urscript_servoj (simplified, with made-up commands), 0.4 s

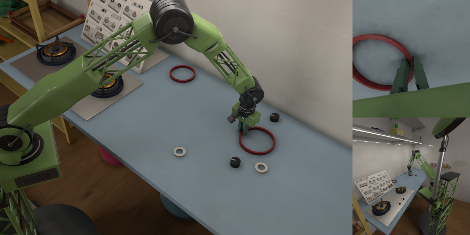R joints 9 53 91 0 36 -36, 941 -134 866, 0 0 -100, -46 89 0, 15. Torso joints 698. Base. Camera 269 -1109 2077, 25 67 -70, 94 -35 0
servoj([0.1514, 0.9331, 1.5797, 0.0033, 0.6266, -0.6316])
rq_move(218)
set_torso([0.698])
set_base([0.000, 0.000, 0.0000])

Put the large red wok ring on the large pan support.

servoj([0.1514, 0.9357, 1.5774, 0.0033, 0.6266, -0.6315])
rq_move(255)
